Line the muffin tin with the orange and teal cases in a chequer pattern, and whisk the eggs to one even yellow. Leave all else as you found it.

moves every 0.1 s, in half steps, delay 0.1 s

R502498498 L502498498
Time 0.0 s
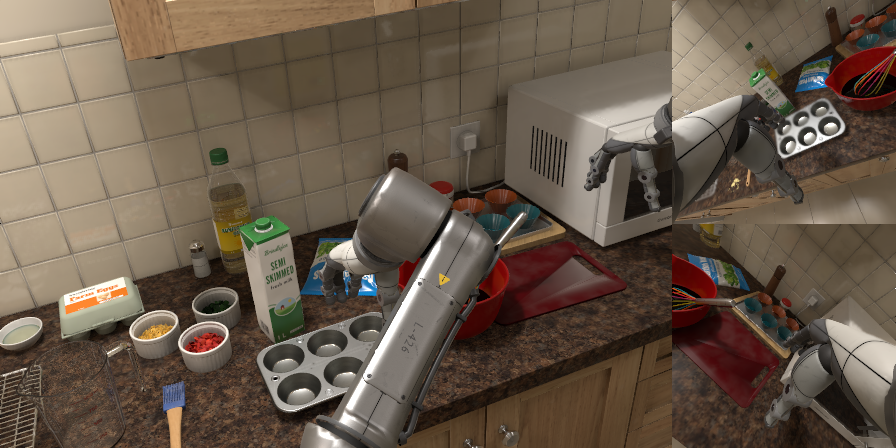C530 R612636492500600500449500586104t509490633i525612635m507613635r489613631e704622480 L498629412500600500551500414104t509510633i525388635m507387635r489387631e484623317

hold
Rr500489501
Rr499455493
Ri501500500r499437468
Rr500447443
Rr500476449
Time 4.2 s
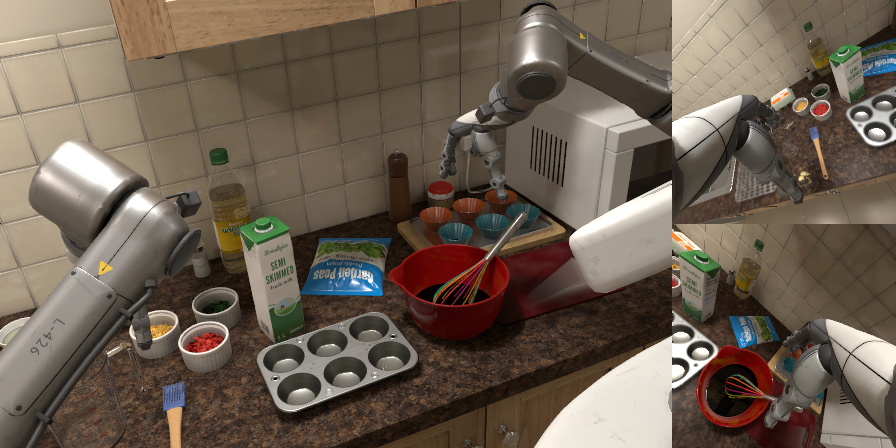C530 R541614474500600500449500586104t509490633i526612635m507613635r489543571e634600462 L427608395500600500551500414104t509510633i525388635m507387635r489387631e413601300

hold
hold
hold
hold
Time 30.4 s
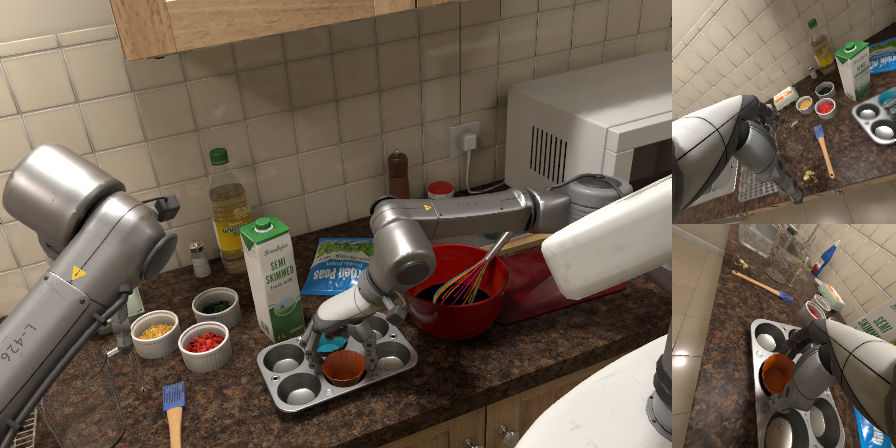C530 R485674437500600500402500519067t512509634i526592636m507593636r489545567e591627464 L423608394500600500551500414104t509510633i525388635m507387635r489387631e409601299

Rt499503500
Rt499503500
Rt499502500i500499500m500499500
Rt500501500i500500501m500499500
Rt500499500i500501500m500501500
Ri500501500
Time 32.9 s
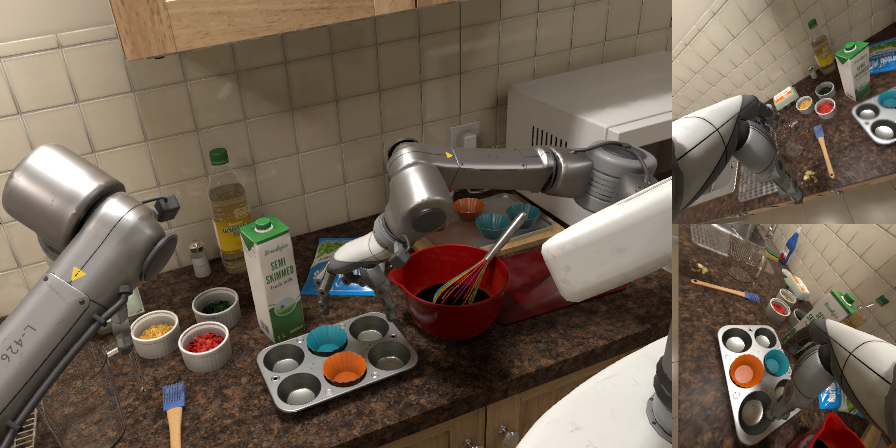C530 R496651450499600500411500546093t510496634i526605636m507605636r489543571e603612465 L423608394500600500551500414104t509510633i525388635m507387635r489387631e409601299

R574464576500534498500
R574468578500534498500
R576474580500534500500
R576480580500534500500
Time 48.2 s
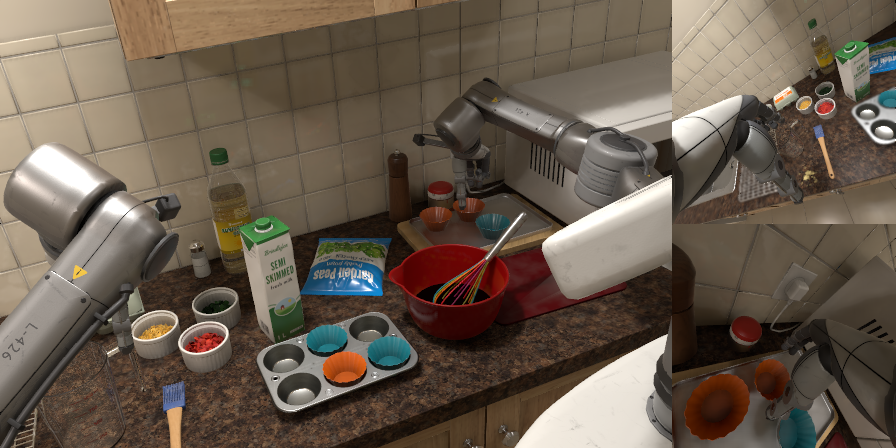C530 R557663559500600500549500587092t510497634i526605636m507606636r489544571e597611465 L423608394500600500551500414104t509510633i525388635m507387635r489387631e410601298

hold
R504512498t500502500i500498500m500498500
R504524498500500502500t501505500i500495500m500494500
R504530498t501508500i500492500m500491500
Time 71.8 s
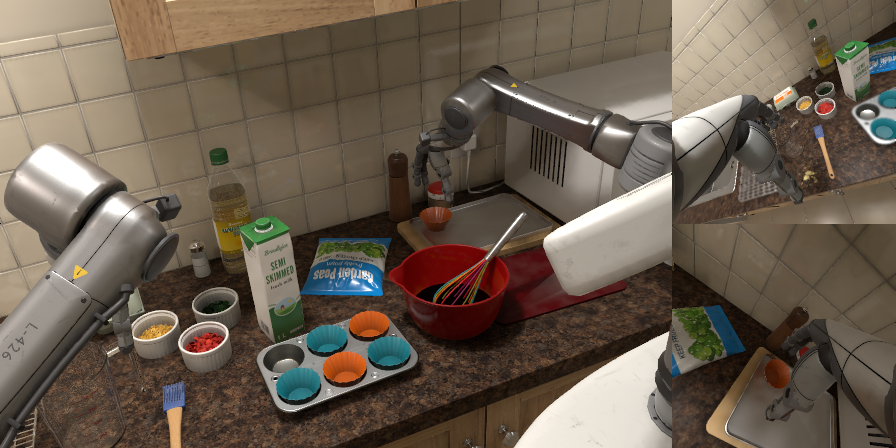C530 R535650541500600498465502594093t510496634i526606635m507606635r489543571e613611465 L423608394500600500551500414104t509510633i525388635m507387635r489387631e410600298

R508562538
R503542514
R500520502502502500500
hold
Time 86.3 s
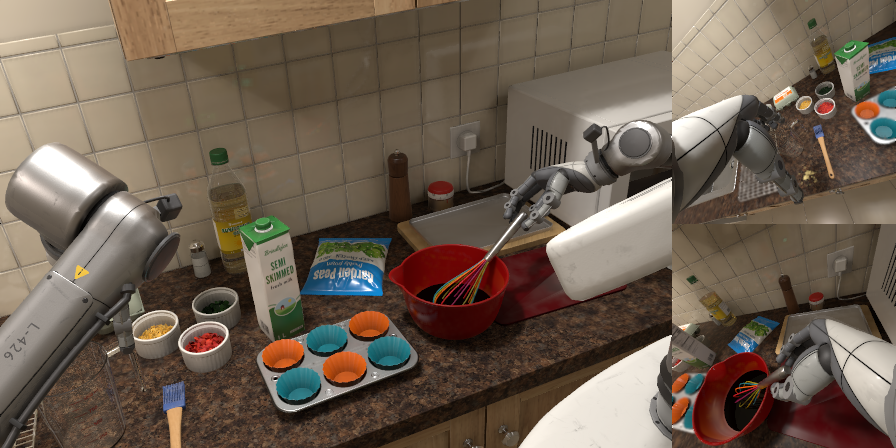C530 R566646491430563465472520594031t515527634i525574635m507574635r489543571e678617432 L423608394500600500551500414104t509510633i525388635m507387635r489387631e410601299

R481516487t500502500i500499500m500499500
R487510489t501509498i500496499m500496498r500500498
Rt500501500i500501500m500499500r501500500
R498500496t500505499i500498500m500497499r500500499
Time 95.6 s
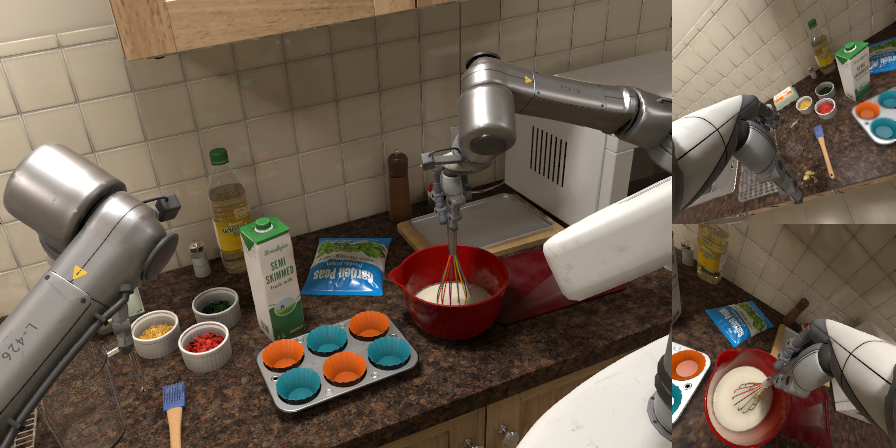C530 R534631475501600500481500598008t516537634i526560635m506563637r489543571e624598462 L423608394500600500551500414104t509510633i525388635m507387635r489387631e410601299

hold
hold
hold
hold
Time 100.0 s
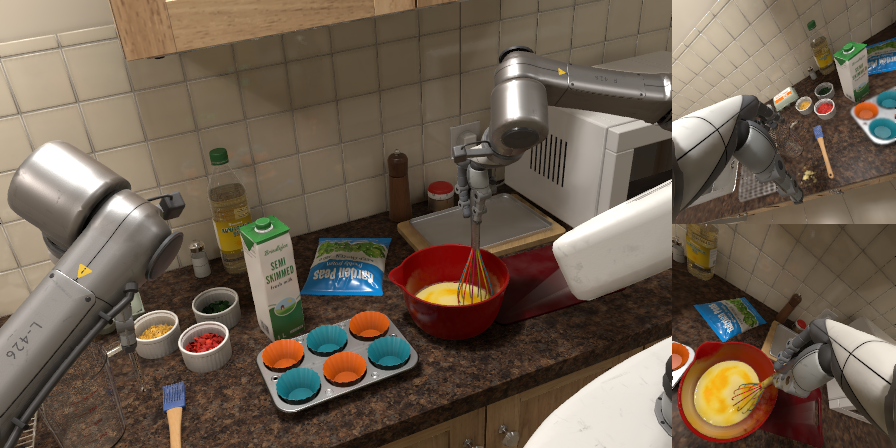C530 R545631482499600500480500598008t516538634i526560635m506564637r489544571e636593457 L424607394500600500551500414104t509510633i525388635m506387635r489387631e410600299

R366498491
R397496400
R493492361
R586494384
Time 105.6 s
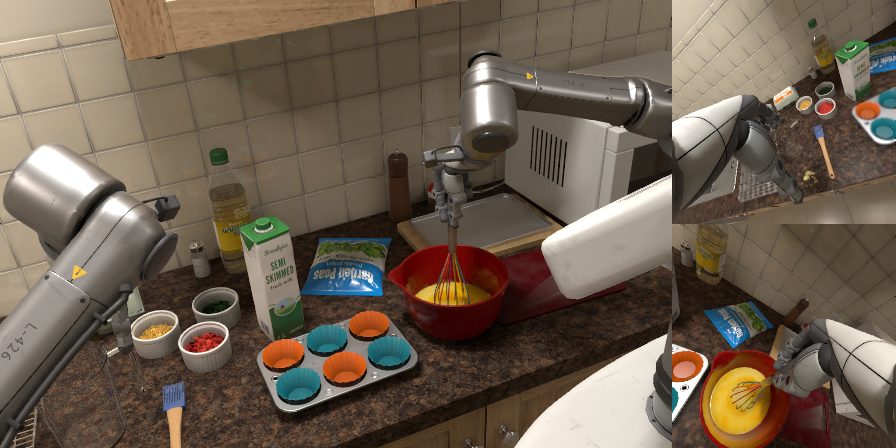C530 R536631475500600500480500598008t516538634i526559635m506564637r489544571e626594461 L423608394500600500551500414104t509510633i525388635m507387635r489387631e410600298

R558498575
R483498599
R400502571
R369502479500500498500
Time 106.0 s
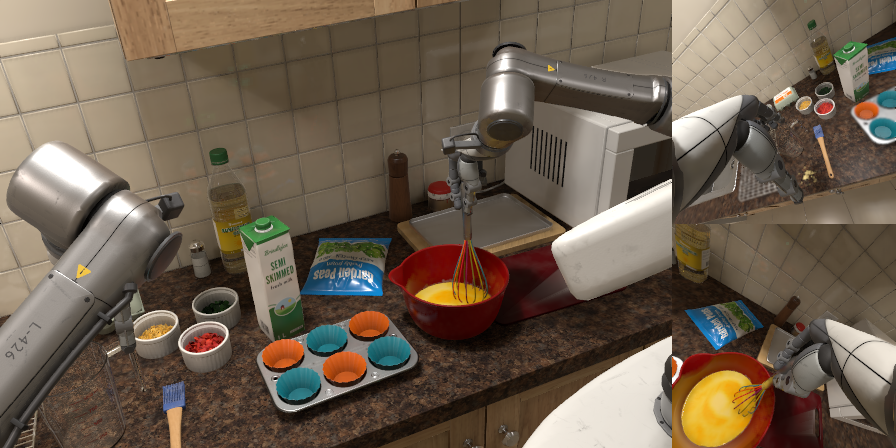C530 R539631488499600500481500598008t516538634i526560635m506564637r489544571e633595459 L424607394500600500551500414104t509510633i525388635m507387635r489387631e410601298

R404498393
R501492362
R596492393
R639496487
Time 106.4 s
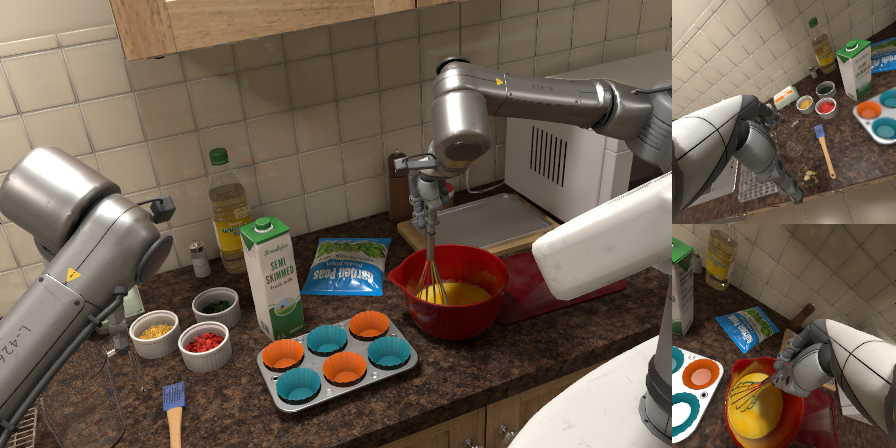C530 R528631470500600501481499598008t516538634i526559635m506564637r489544571e616593462 L422608394501600500551500414104t509510633i525388635m507387635r489387631e410600298

R618502580
R527502630
R432502621
R370500537
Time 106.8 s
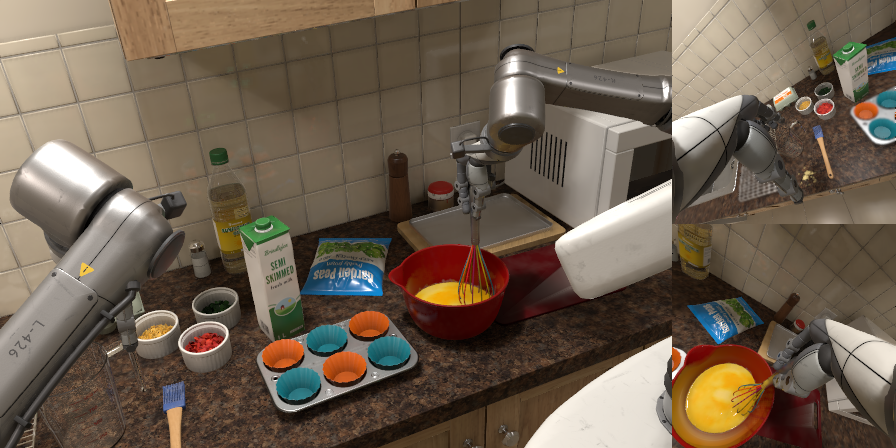C530 R543631485499600500481500598008t516538634i526560635m506564637r489544571e636594458 L425607394500600500551500414104t509510633i525388635m507387635r489387631e410601299

R369498441
R449492373
R543492364
R622496434
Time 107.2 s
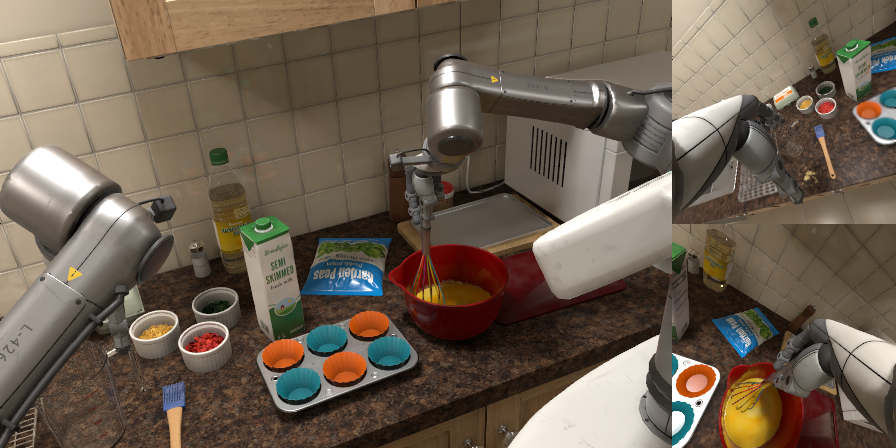C530 R525631473500600500481500598008t516538634i526559635m506564637r489544571e615594463 L422608394501600500551499414104t509510633i525388635m507387635r489387631e410600298

R641500525
R580502606
R493500638
R403500585
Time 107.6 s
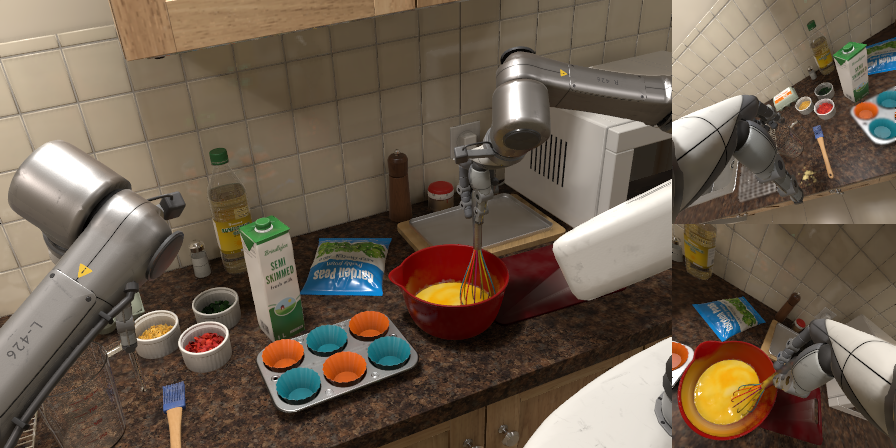C530 R545631481499600500481500598008t516538634i526559635m506564637r489544571e636594458 L425607394500600500551500414104t509510633i525388635m507387635r489387631e410601299

R360500501
R399496409
R479492359
R582492392
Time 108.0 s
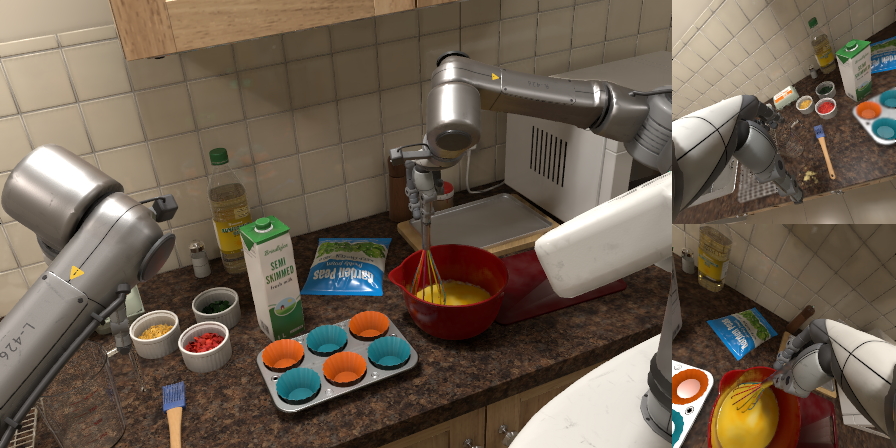C530 R523631478500600500481500598008t516538634i526559635m506564637r489544571e616595463 L422608395501600500551499414104t509510633i525388635m507387635r489387631e410600298

R640498465
R619502564
R551502627
R452502620
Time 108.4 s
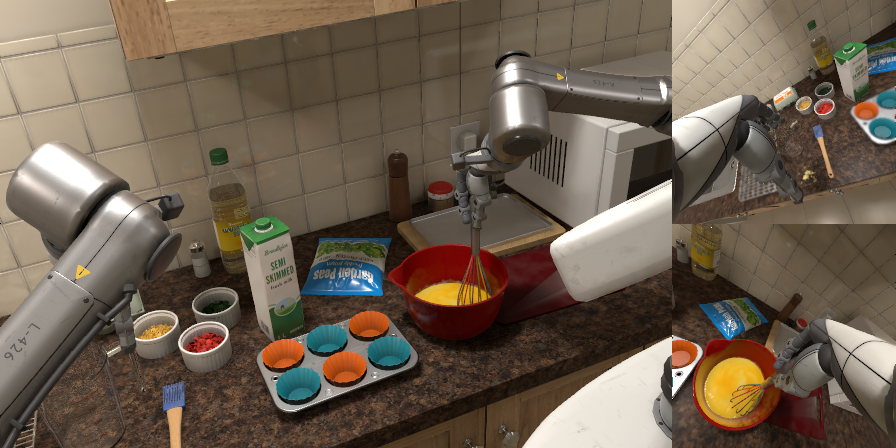C530 R545631477499600501481499598008t516538634i526559635m506564637r489544571e634594458 L425607394500600500551500414104t509510633i525388635m507387635r489387631e410600299

R377500562
R372496461
R422494380
R527494367
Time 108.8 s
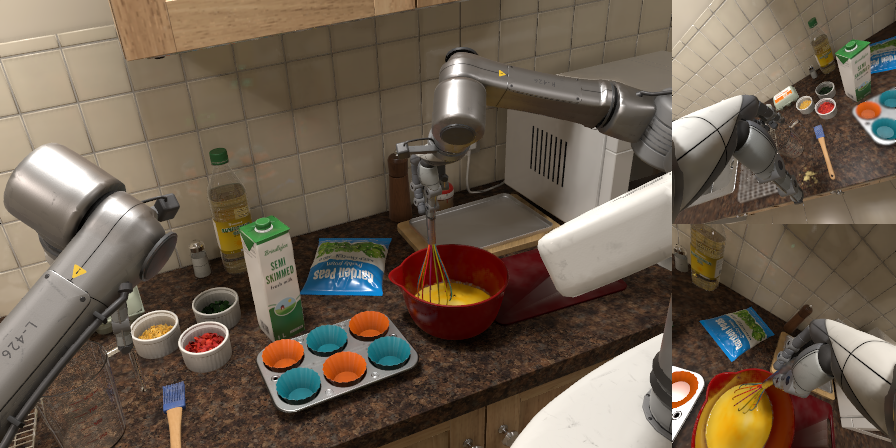C530 R524632482500600499481501598008t516538634i526559635m506564637r489544571e618596463 L422608395500600499551499414104t509510633i525388635m507387635r489387631e410601299

R613494410
R638500509
R603502596
R507502633
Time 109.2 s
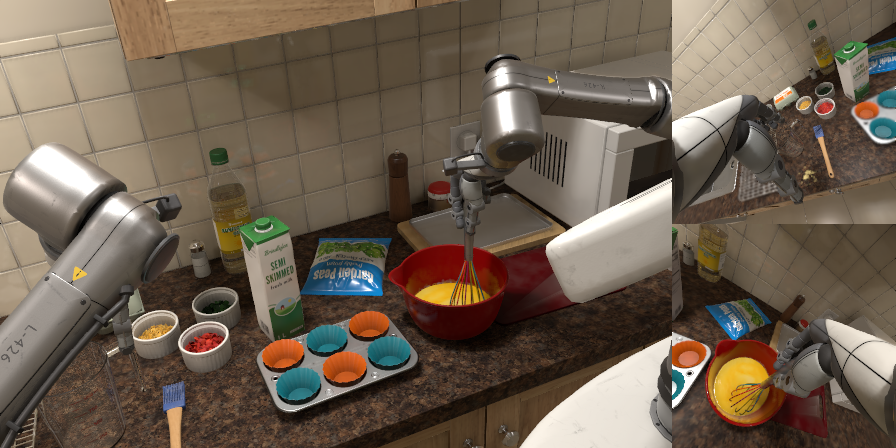C530 R545631476499600501481499598008t516538634i526559635m506564637r489544571e636594458 L424607394500600500551500414104t509510633i525388635m507387635r489387631e410600299

R416500608
R367500517
R380496424
R467492368
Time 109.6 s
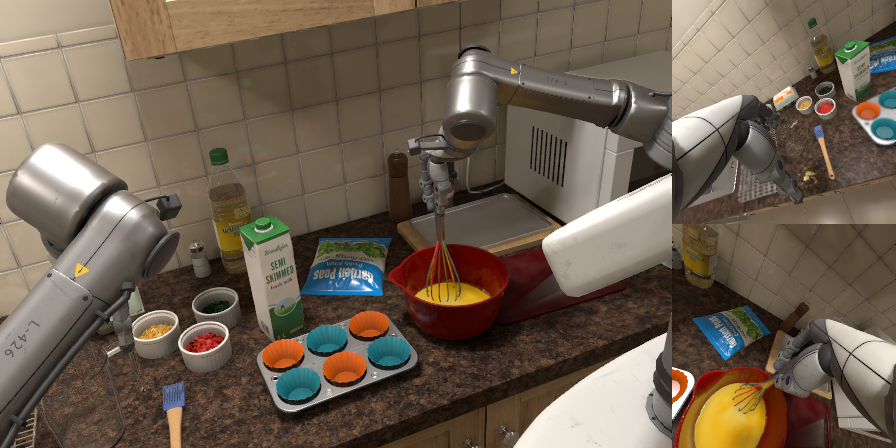C530 R524632483500600499481501598008t516538634i526559635m506564637r489544571e616595463 L423608395500600499551499414104t509510633i525388635m507387635r489387631e410600299

R563492373
R629496453e616480472
R636502545e638490461
R564502616e573504480
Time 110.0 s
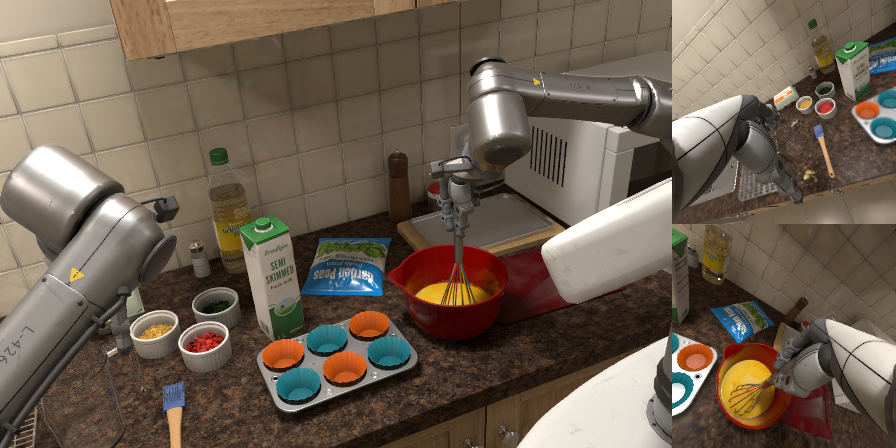C530 R540631469499600502481498598008t516538634i526559635m506564637r489544571e626592460 L424607393500600500551500414104t509510633i525388635m507387635r489387631e410600298

R471500633498500500500e473516513
R388500572
R359498485
R413494395
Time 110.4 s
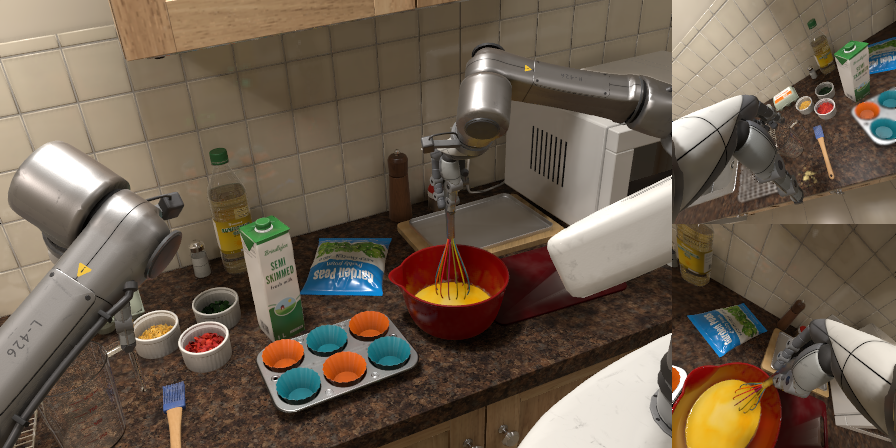C530 R531632488500600499481501598008t516538634i526560635m506564637r489544571e627594460 L423608395500600499551499414104t509510633i525388635m507387635r489387631e410601299

R502492356
R597494403
R643498486
R608502578
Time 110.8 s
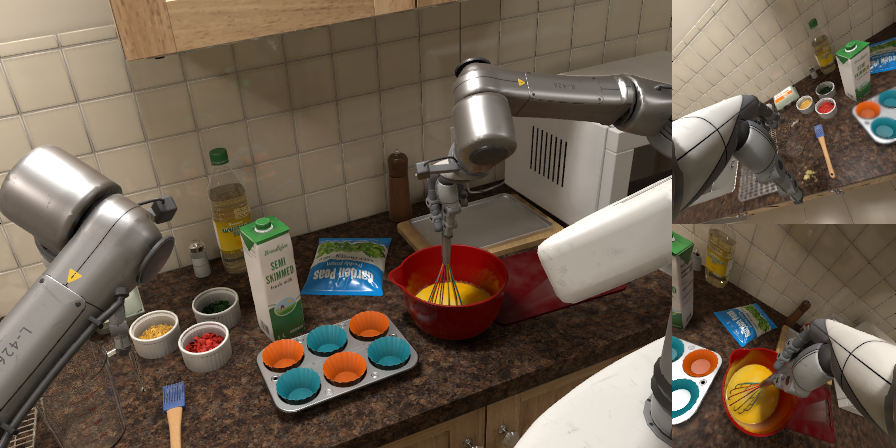C530 R535631468499600502481498598008t516538634i526559635m506564637r489544571e622591461 L423608393500600500551500414104t509510633i525388635m507387635r489387631e410600298

R535502630
R445502595
R395500522
R430496460
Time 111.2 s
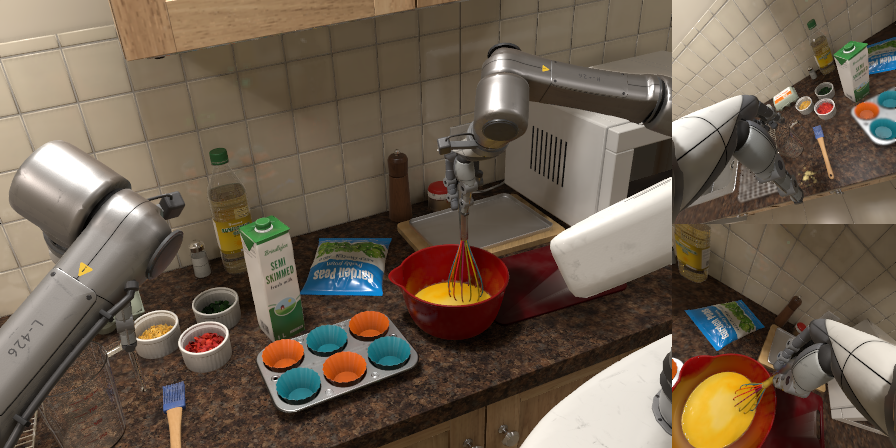C530 R538632487499600499481501598008t516538634i526559635m506564637r489544571e632594459 L424608395500600499551500414104t509510633i525388635m507387635r489387631e410601299

R499494438
R530492454
hold
hold
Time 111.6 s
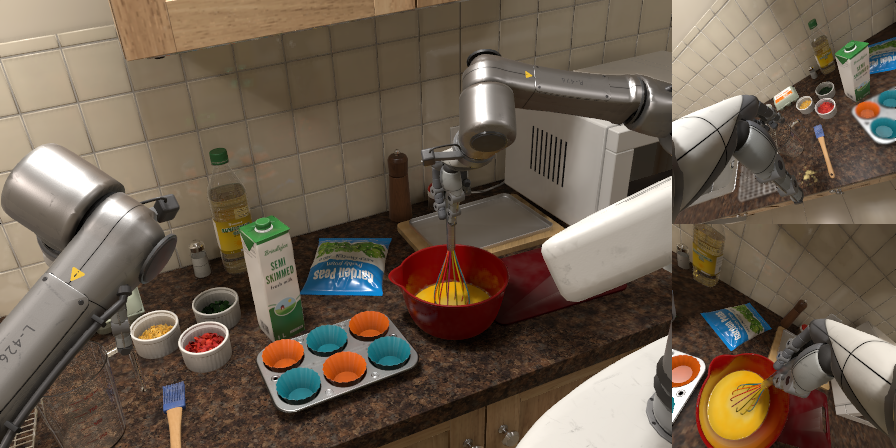C530 R535631478499600501481499598008t516538634i526559635m506564637r489544571e626593460 L424607393500600500551500414104t509510633i525388635m507387635r489387631e410600298

hold
hold
R502498496
R506496494
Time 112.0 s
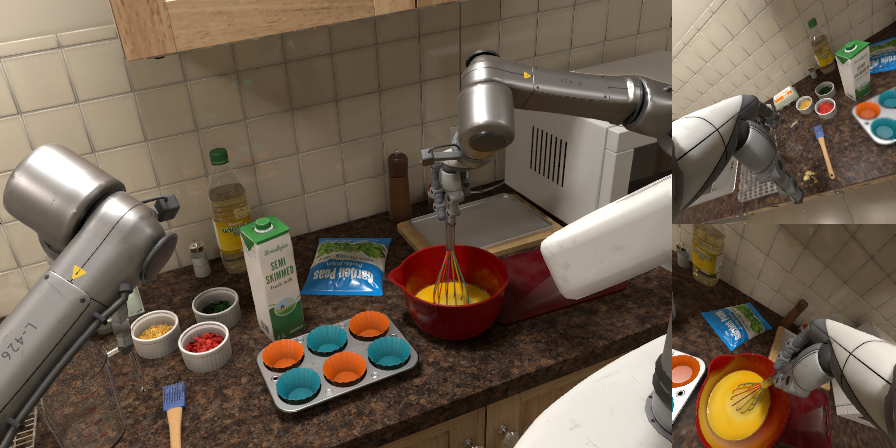C530 R534631478499600500481500598008t516538634i526559635m506564637r489544571e626593460 L423608394500600500551500414104t509510633i525388635m507387635r489387631e410601299

R506496494
hold
R502498498
hold
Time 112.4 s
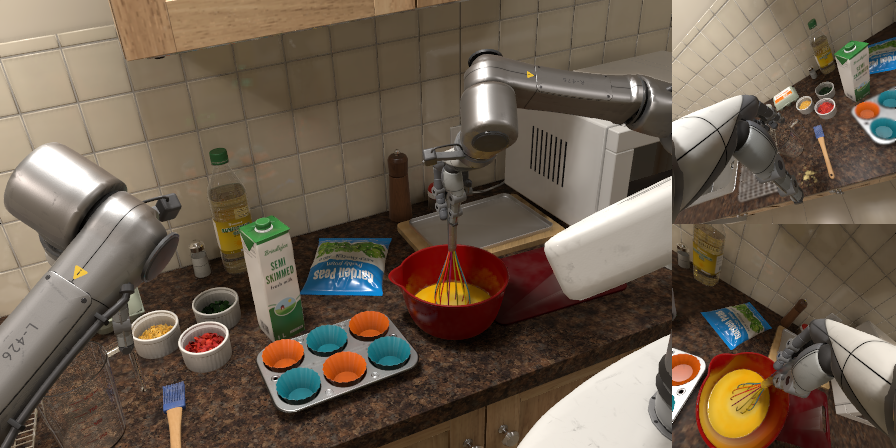C530 R535631478499600500481499598008t516538634i526559635m506564637r489544571e626593460 L423608394500600500551500414104t509510633i525388635m507387635r489387631e410600298

hold
hold
hold
hold
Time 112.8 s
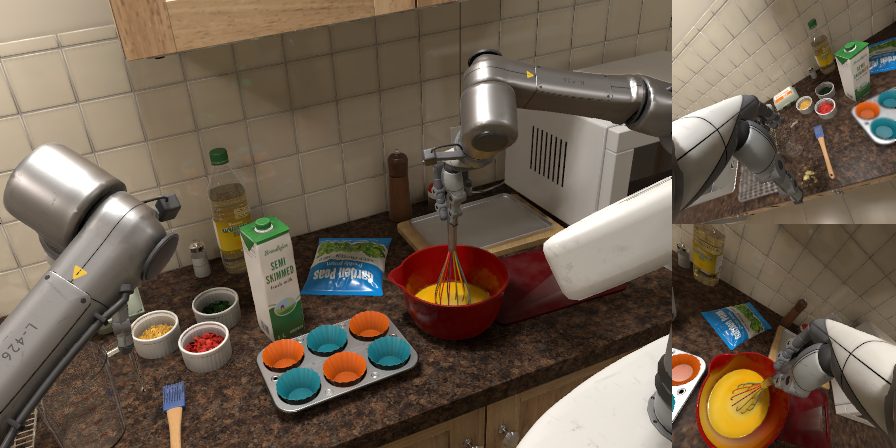C530 R535631478499600500481499598008t516538634i526559635m506564637r489544571e627593460 L423608394500600500551500414104t509510633i525388635m507387635r489387631e410600298

hold
hold
hold
hold
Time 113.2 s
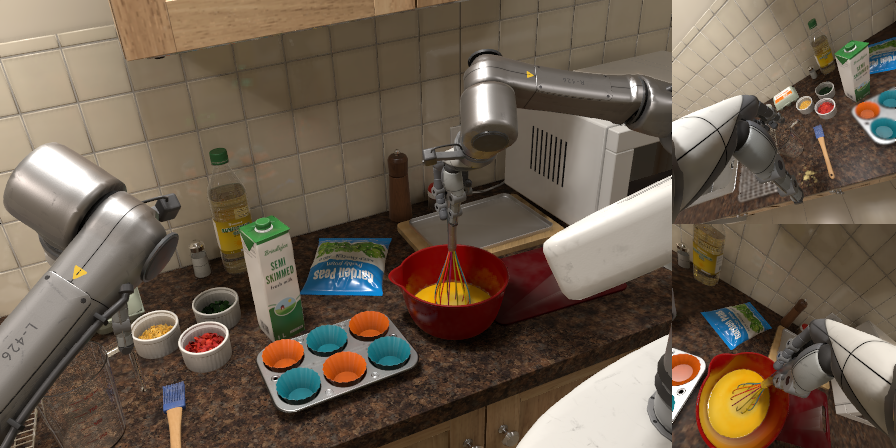C530 R535631478499600500481499598008t516538634i526559635m506564637r489544571e627593460 L423608394500600500551500414104t509510633i525388635m507387635r489387631e410600298

hold
hold
hold
hold
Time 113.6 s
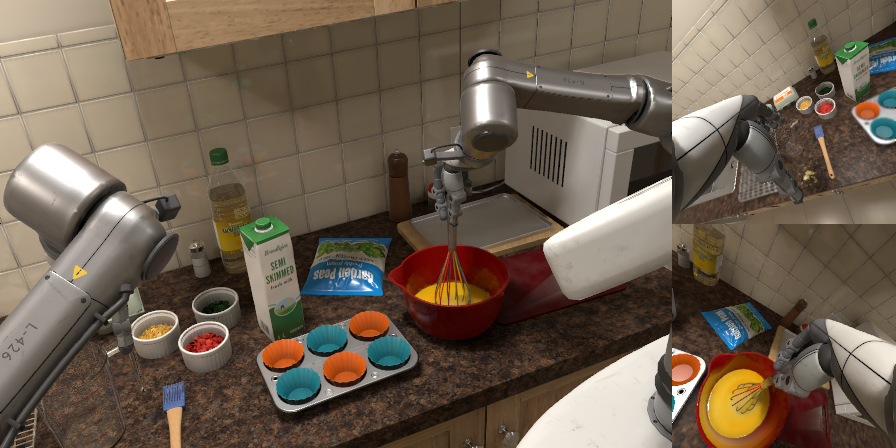C530 R535631478499600500481499598008t516538634i526559635m506564637r489544571e627593460 L423608394500600500551500414104t509510633i525388635m507387635r489387631e410600298

hold
hold
hold
hold
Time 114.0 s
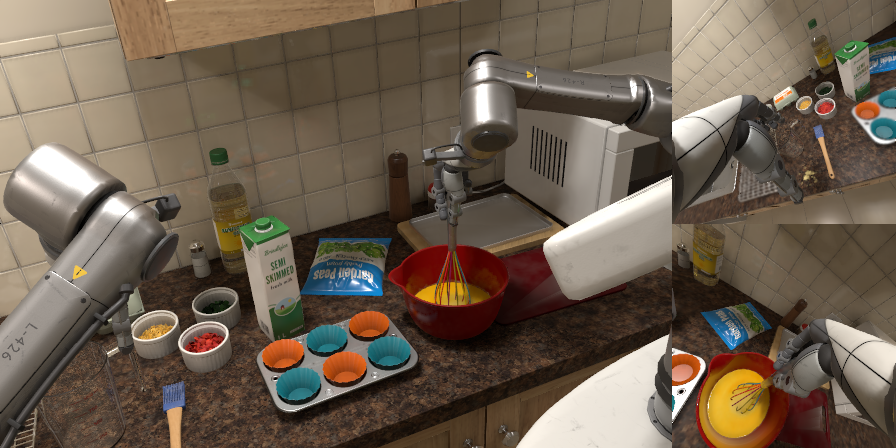C530 R535631478499600500481499598008t516538634i526559635m506564637r489544571e627593460 L423608394500600500551500414104t509510633i525388635m507387635r489387631e410600298

hold
hold
hold
hold
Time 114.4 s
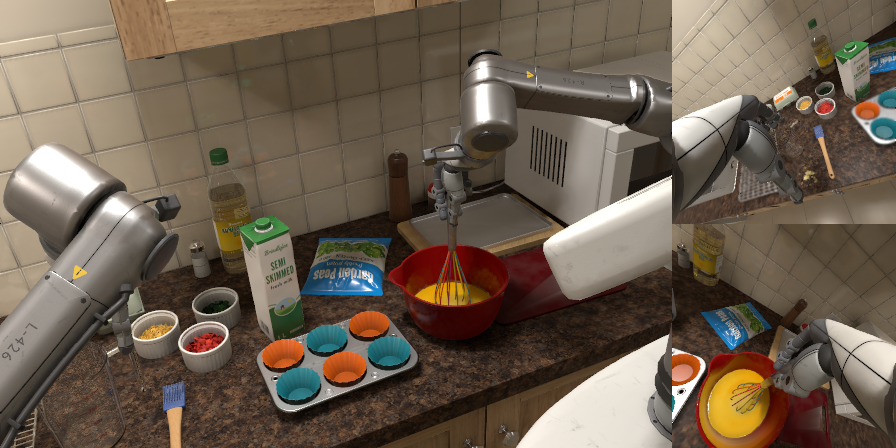C530 R535631478499600500481499598008t516538634i526559635m506564637r489544571e627593460 L423608394500600500551500414104t509510633i525388635m507387635r489387631e410600298

hold
hold
hold
hold
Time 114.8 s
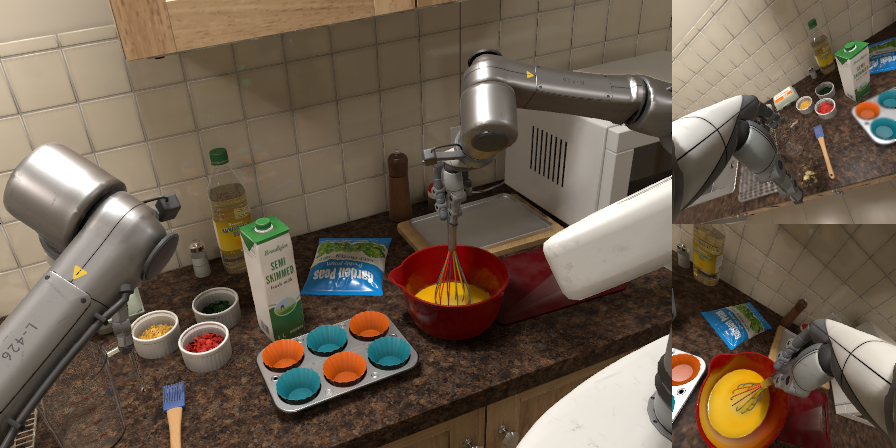C530 R535631478499600500481499598008t516538634i526559635m506564637r489544571e627593460 L423608394500600500551500414104t509510633i525388635m507387635r489387631e410600298

hold
hold
hold
hold
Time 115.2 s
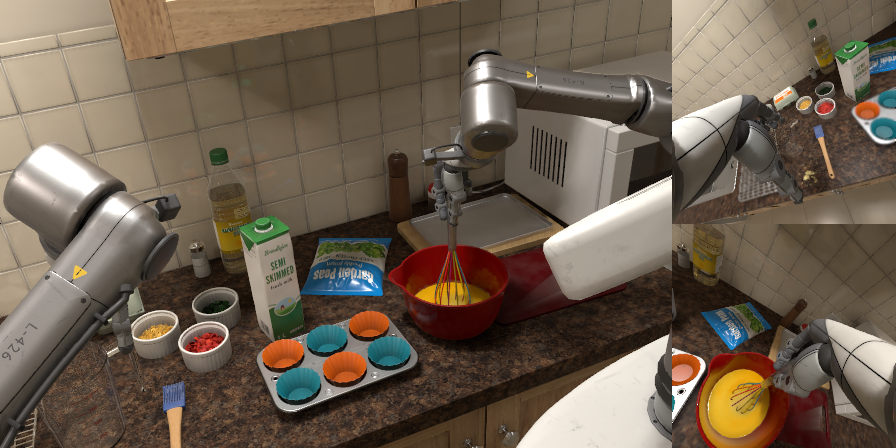C530 R535631478499600500481499598008t516538634i526559635m506564637r489544571e627593460 L423608394500600500551500414104t509510633i525388635m507387635r489387631e410600298

hold
hold
hold
R479498475
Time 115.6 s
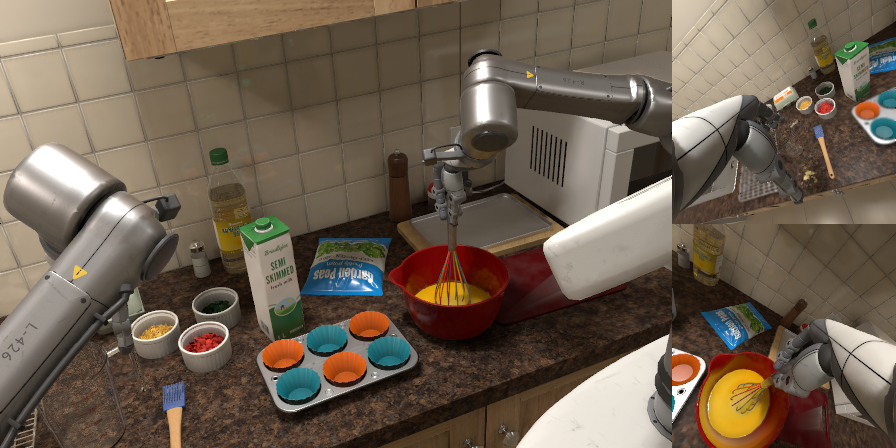C530 R535631478499600500481499598008t516538634i526559635m506564637r489544571e627593460 L423608394500600500551500414104t509510633i525388635m507387635r489387631e410600298

R458500464498498498500
R443500517
R456500582
R535498596
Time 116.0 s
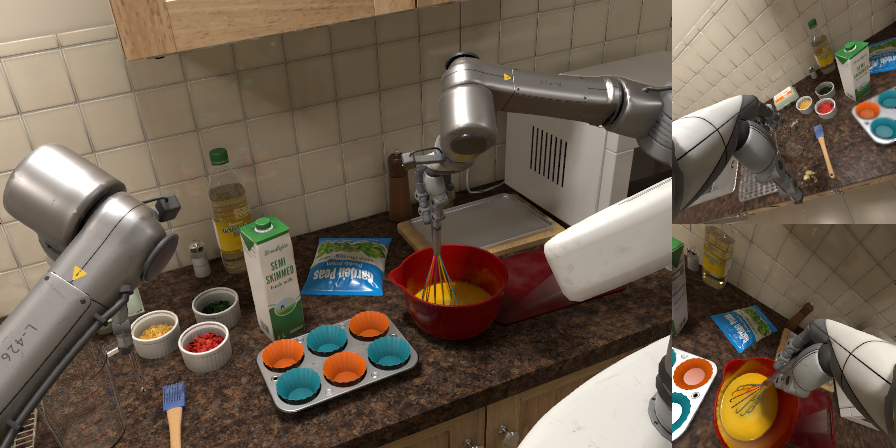C530 R525631481501600499480501598008t516538634i526559635m506564637r489544571e617593462 L423608394500600500551500414104t509510633i525388635m507387635r489387631e410600299

R617500558
R634496467
R586494386
R481494369
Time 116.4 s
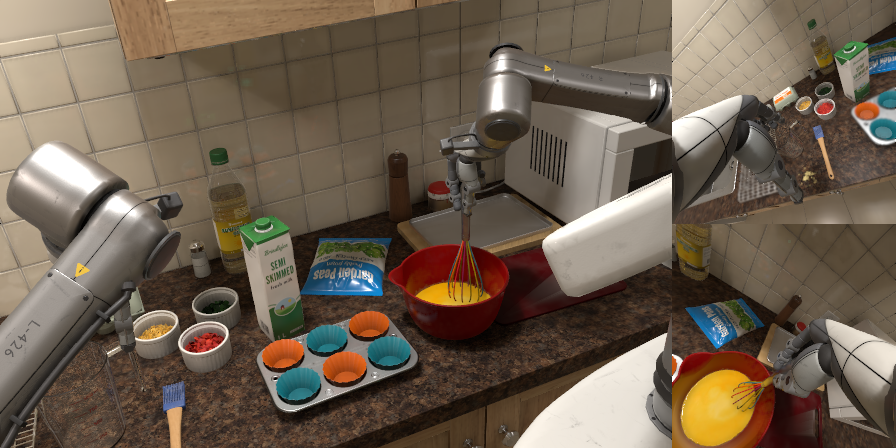C530 R546631479499600500480500598008t516538634i526559635m506564637r489544571e637593457 L425607394500600500551500414104t509510633i525388635m507387635r489387631e410600298

R393498408
R362502505
R393502590
R495498626
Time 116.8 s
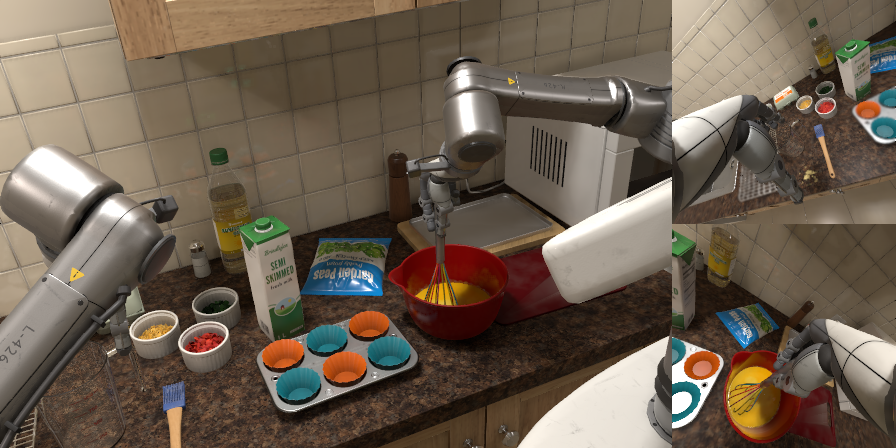C530 R523631476501600499480501598008t516538634i526559635m506564637r489544571e615593462 L422608394501600500551499414104t509510633i525388635m507387635r489387631e409601299

R592496607
R641494521
R626494431
R535496376
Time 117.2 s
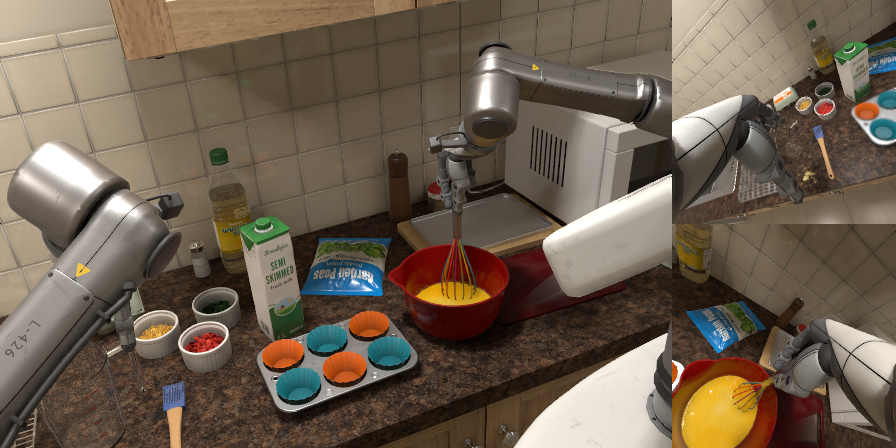C530 R542631486500600499480501598008t516538634i526559635m506564637r489544571e630594460 L424607395500600500551500414104t509510633i525388635m507387635r489387631e410600298

R443498375
R375500449
R366500539
R438500609
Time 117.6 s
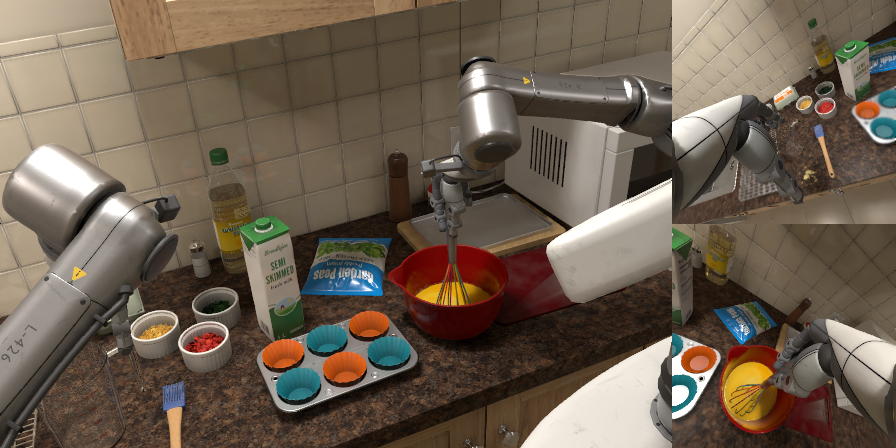C530 R529631470500600500480500598008t516538634i526559635m506564637r489544571e623592461 L423608394500600500551500414104t509510633i525388635m507387635r489387631e410601299

R533498630
R618496574
R647494490
R589494403
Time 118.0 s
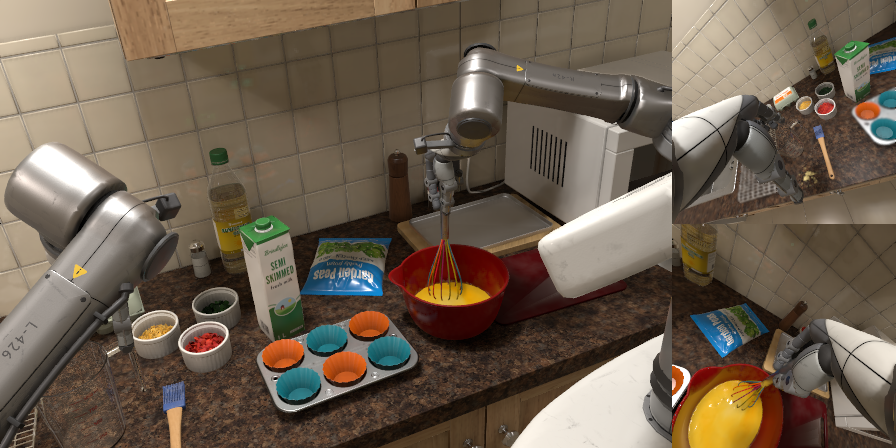C530 R542631487500600499480501598008t516538634i526559635m506564637r489544571e633593459 L424607395500600500551500414104t509510633i525388635m507387635r489387631e410600298

R503496362
R409498403
R361500481
R392502572
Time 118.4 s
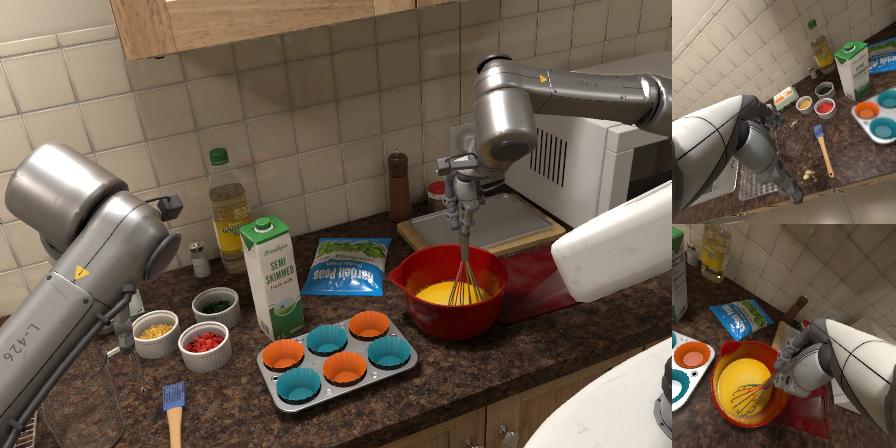C530 R534631468500600500480500598008t516538634i526559635m506564637r489544571e628592460 L424607393500600500551500414104t509510633i525388635m507387635r489387631e410601299

R469500629
R574496612
R642496548
R627494447
